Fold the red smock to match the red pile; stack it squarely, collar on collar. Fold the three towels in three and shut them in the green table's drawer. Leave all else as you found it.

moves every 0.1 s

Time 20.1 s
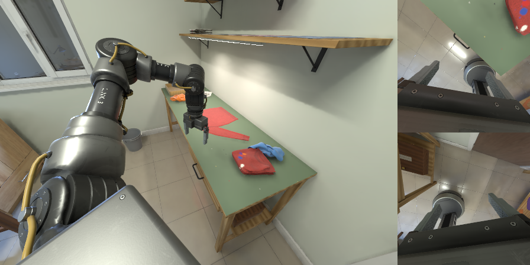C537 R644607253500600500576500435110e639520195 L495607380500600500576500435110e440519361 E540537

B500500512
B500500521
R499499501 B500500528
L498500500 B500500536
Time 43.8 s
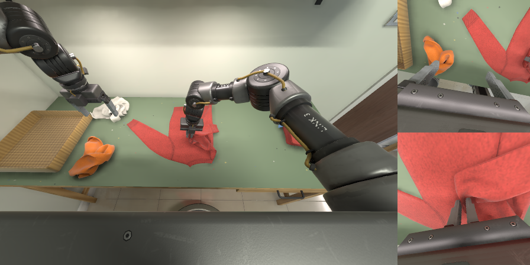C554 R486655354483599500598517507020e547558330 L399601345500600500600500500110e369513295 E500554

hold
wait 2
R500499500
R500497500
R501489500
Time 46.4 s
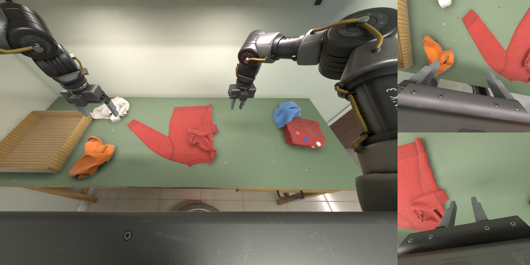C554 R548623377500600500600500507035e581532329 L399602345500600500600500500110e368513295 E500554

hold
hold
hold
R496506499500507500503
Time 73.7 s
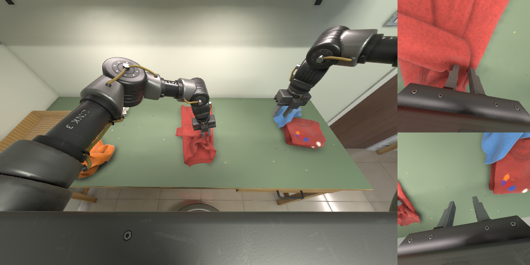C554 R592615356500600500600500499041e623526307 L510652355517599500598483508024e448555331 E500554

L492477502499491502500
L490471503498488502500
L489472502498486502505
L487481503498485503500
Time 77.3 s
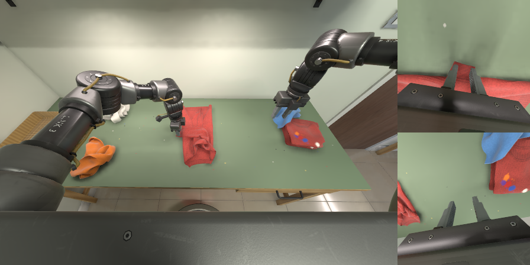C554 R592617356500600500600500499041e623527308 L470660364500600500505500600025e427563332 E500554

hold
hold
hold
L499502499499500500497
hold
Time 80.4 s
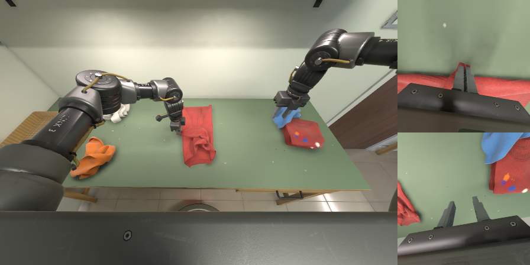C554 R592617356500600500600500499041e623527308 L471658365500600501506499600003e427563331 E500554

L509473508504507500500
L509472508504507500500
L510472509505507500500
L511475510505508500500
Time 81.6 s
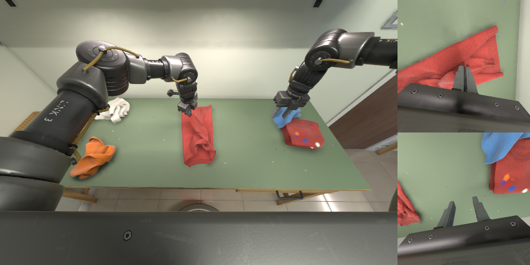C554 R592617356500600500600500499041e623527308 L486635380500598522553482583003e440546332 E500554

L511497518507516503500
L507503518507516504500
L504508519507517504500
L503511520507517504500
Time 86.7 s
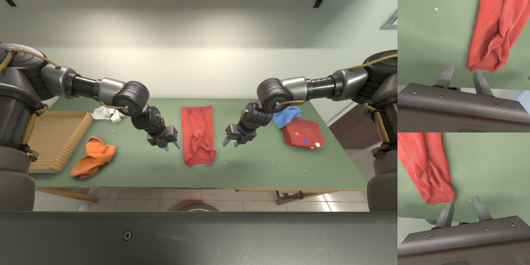C554 R535637329475597500597525506047e609545321 L470637325526597501596474506046e396544325 E500554

L500500498
L501500500499500500500
hold
hold
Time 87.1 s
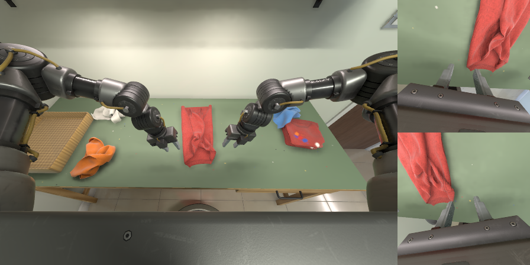C554 R535637329474597500596526506047e608546321 L469637325526597500596475506046e396544324 E500554

R497501498499507500494 L502502499499494500494
R494504497498513500500e495502503 L504505498498487500500
R492506496497517500500e494503504 L506506497497483500500
R493505496497517500500 L506506497497482499500
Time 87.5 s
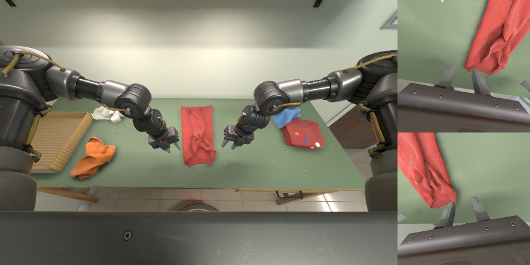C554 R533638328474597502596526489041e606546322 L471639324526597501594475523040e397545325 E500554

R492505495497517500500 L506506497497482499500
R492505495497517500500 L506506496497483500500
R492505495497518500500 L506506497498483500500
R493505495497518501500 L506506497498483500500
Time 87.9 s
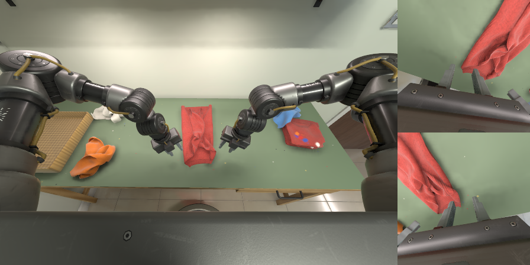C554 R530640326475597504591525466041e603548324 L473641323526597504586475545040e400548326 E500554

R493506495497517501500 L506506497497482500500
R493506495497517500500 L506505497497482500500e511502504
R493505496497517500500 L506505497497482500500e512501504
R493505496497517500500 L505506497498483500500
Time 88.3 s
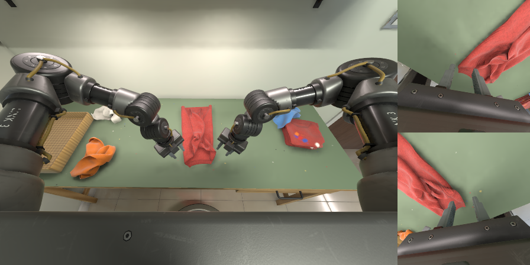C554 R527643325476597506580524445041e600551325 L476643322524597506572478566040e404549328 E500554

R493506495497517500500 L505507496497483500500
R492504496497517500500 L506505497497483500500
R492505496497517500500e487501505 L506505497497482500500
R492505496497517500500 L506506497498482500500
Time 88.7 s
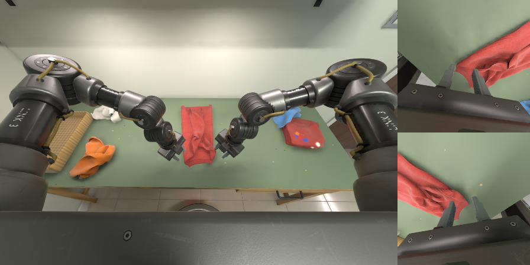C554 R524645323477597507565521427041e596553327 L478645321523597508554481582040e408552329 E500554

R493506495497517500500 L506506497498482500500
R493506495497518500500 L506506496497483500500
R493505495497518500500 L506505497497483500500
R492505496497517500500 L506506497497483500500
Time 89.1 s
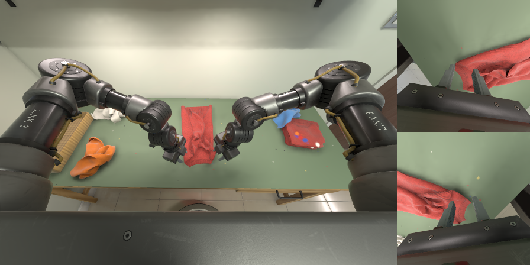C554 R521647321479597509546518413041e591555328 L480648319521597510534484593040e412554330 E500554

R492505495497517500500 L506506497498482500500
R493505495497517500500 L506506497498482499500
R493505495497517500500 L506506496497482500500
R493506496497517500500 L505506496497483500500e513504502
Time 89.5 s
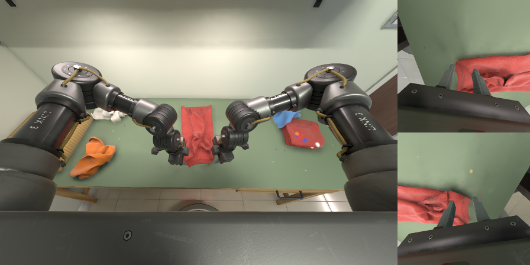C554 R518649320481598509524514404041e586557329 L483650318518598511510487599040e417557331 E500554

R492506496497517500500 L506505497497483500500e515501502
R493507496497516500500 L505507497498484500500
R495516497498511500500 L504514498498489500500
R498525498 L501521499
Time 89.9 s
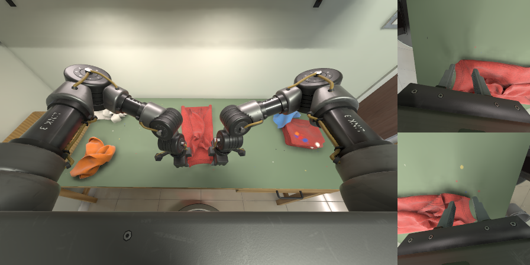C554 R516654319482598509506511401041e582561330 L484654317516598511492490599040e422559332 E500554

R500523499 L500519500500499500500
R500514500 L500512500
R500507500 L500507500
R500506500e500502500 L500506500
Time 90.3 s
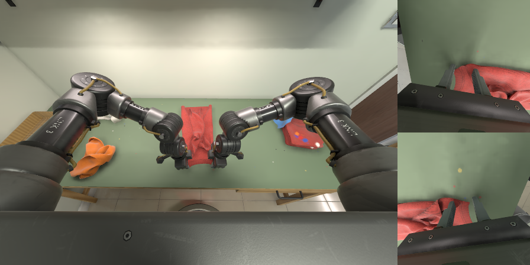C554 R516659318482598509506511401041e581567329 L484659317516598512492490599040e422564331 E500554

R500504500 L500504500
hold
hold
R500502500500500500495 L500502500500500500495
L500502499
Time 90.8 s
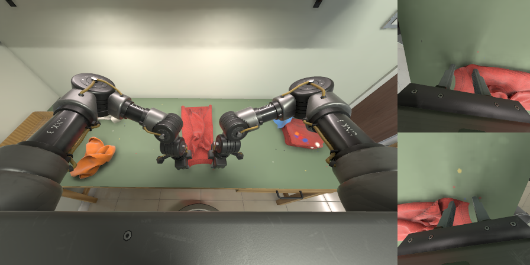C554 R516660318482598509506510401041e581567329 L484660318516598512492490599040e422565331 E500554

hold
hold
hold
L500502500499500500497
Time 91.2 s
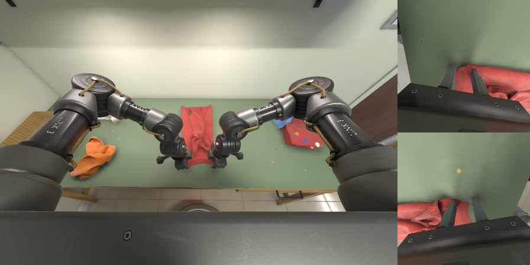C554 R516660318482598509506510401036e581567329 L484660317516598512492489599035e422565331 E500554

hold
hold
hold
R500501501501500500494 L500502500500500500497
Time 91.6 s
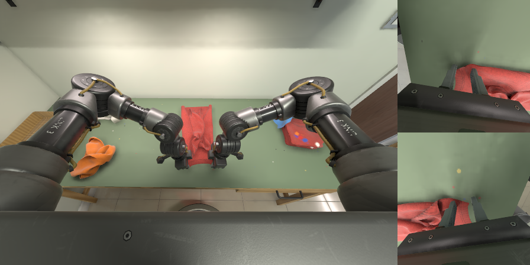C554 R516660318482598509506510401036e581567330 L484660318516598511492490599033e422565331 E500554

hold
hold
hold
R500501500500500500495 L499502499500500500495
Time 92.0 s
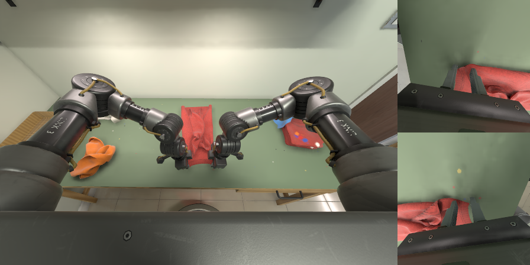C554 R516660318483598509506511401030e581567329 L484660318516598512492490599030e422565331 E500554

hold
R500501500 L500502498
hold
R500501500500500500495 L500502498499500500495
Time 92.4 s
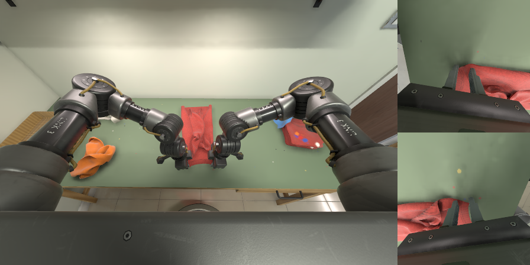C554 R516660318483598509506510401020e581567329 L484660318516598512492489599021e422565331 E500554

hold
R500501500 L499502498499500500497
hold
R500501499501500500495 L500502498499500500496
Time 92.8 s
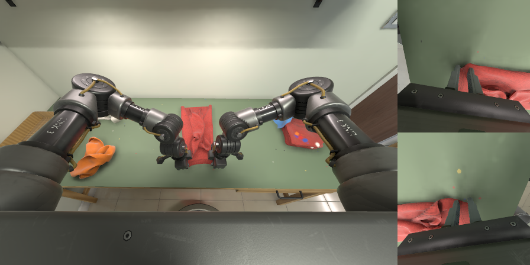C554 R516660318483598509506510401015e581567329 L484660318516598512492489599015e422565331 E500554

L500502498
hold
hold
R500501499500500501496 L500503498499500500495
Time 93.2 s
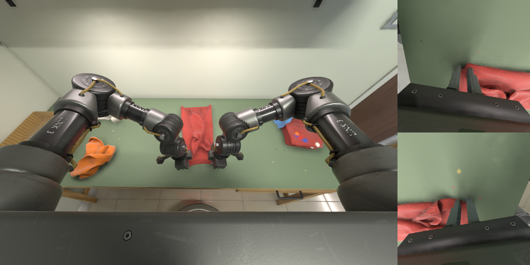C554 R516660318483598510506511401011e581567329 L484660317516598512492489599011e422565331 E500554

hold
hold
L499503497
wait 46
R500501500500500499497 L500503498499500500496
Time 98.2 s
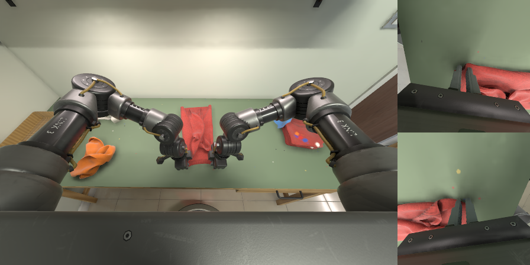C554 R516660318482598510506511401011e582567329 L484660317516598512492489599012e422565331 E500554

hold
R500501499
hold
hold
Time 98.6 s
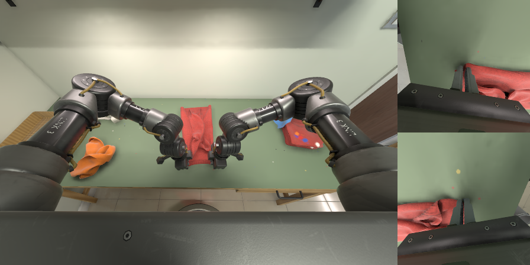C554 R516660318483598510506511401005e581567329 L484660317517598512492489599007e422565331 E500554

hold
R499501499499500500495
L499503497
hold
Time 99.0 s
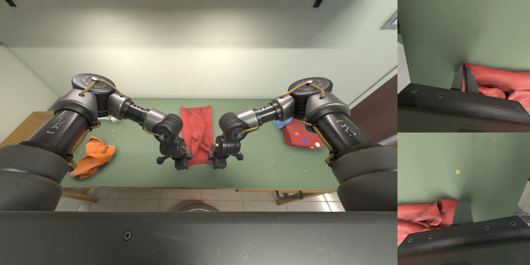C554 R516660318483598509506510401000e581567329 L484660317517598513492489599007e422565331 E500554

hold
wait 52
R499493501498499501514
R499485502496499501520
R499479503494499500500
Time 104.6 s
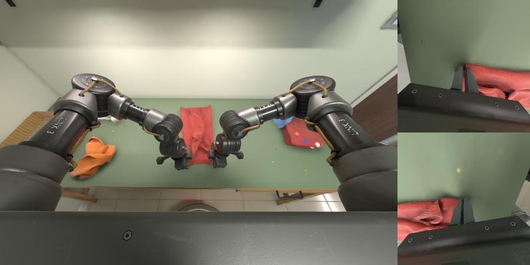C554 R516658318482598507507508401010e582565329 L484660317517598513492489599007e422565331 E500554

R499480503494500500518
R498487505496500500500
R497495508498500500508
R496499509
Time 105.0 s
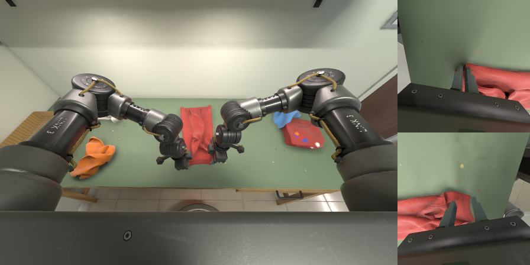C554 R515653320482598501507502400036e583561330 L484660317517598513492489599007e422565331 E500554

R496502509
R498511506
R499520503
R500519500
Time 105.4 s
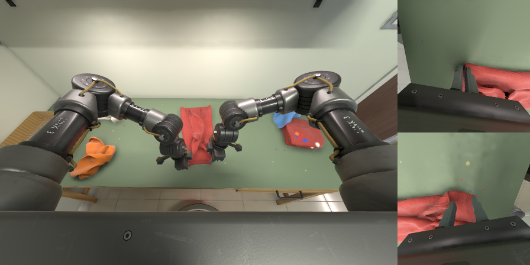C554 R514656322482598501507502400036e582564330 L484660317517598513492489599007e422565331 E500554

R500512500
R500507500
R500506500
hold
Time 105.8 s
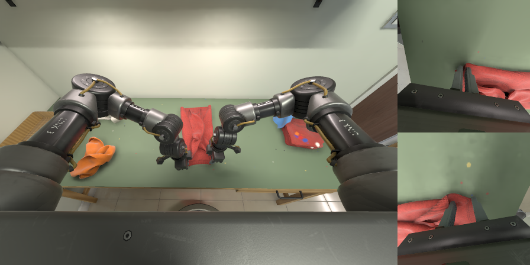C554 R514660323482598501507502400036e582566329 L484660317517598513492489599007e422565331 E500554

hold
hold
R500503499499500500494
R500503498499500500490
R500503497499500500490
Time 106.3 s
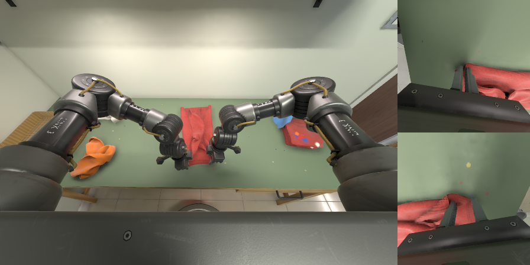C554 R514660323482598502507503400028e582567329 L484660317517598513492489599007e422565331 E500554

R500503497499500500490
R500503496499500500490
R500503496499500500490
R500502496499500500495
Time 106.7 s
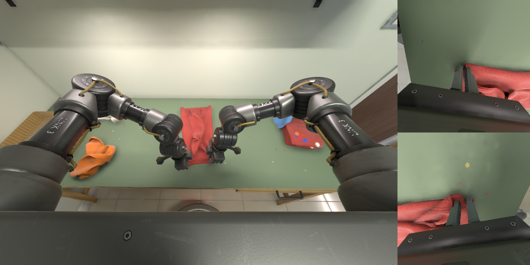C554 R514660322482598502507503400013e582567329 L484660317517598512492489599007e422565331 E500554

R500502496499500500492e498497501
R500502496e498497501
R500502496e498500500
R500502496e499504499
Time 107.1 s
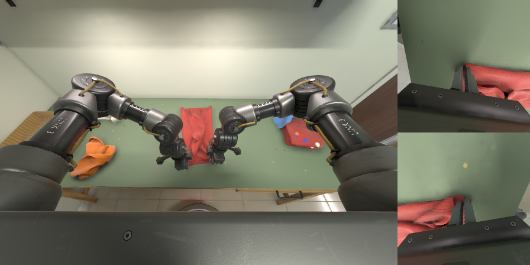C554 R514660321482598502507503400006e581566329 L484660317517598512492489599007e422565331 E500554

R500502496
hold
hold
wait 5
R501497495498500500500 L500499495496501499500
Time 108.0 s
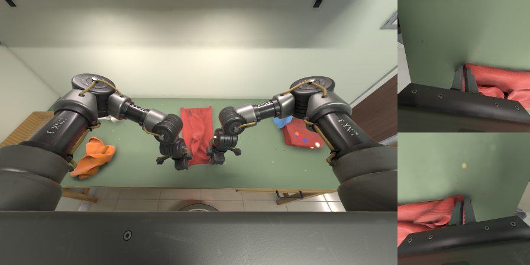C554 R514660320482598502507503400006e581566329 L484660317517598512492489599007e422565331 E500554

R502493491498499501500 L500494491493501498500
R501490488498499502495 L500490488492501497500
R501489487498500502500 L500489487493501497495
R502490485 L500490485
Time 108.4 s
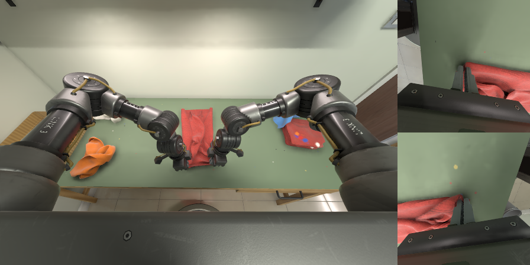C554 R515656316480598499507500400003e584565329 L484656312520598503493499600005e418564330 E500554

R502491483 L501492483498500499500
R502492480 L501493480
R501492478 L501493479
R501492479 L501492479e513493503
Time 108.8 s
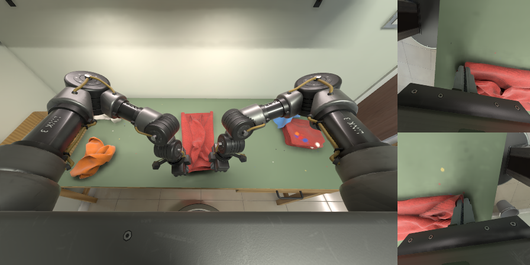C554 R515653308479598499507500400003e583564329 L485653305521598502493500600003e419563330 E500554

R501492480 L501491479
R501490482 L501490482
R501488485 L501488485
R500485490 L501485490
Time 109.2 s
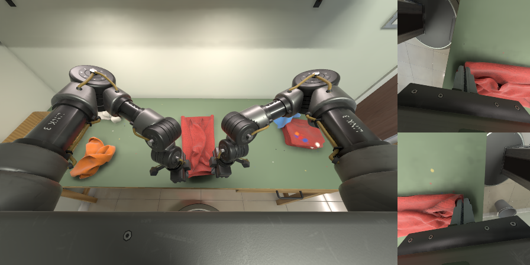C554 R516649302479598499507500400003e581562330 L485649298521598502493500600003e425560332 E500554

R500483495e497483503 L500482495
R500480500e499478503 L500480500
R500479503e501478502 L500479504
R500480506e503479501 L500480507
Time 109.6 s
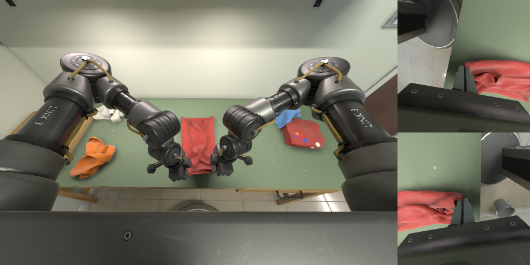C554 R516641302480598499507500400003e580554331 L485641299521598502493500600003e426552332 E500554

R500481509 L499481509
R499482511 L499482511
R499483512 L499484512
R499483514 L500483514
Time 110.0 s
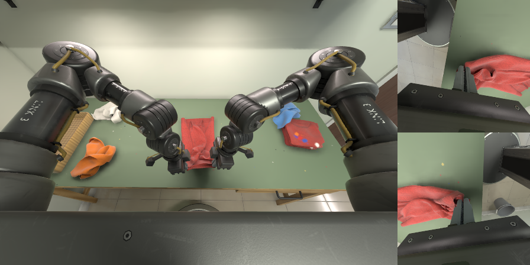C554 R515635306480598499507500400003e582548331 L485635303521598502493500600003e423546332 E500554

R499484515 L499484514
R499485516 L499484516
R499486516 L499486517
R499486518 L499487518
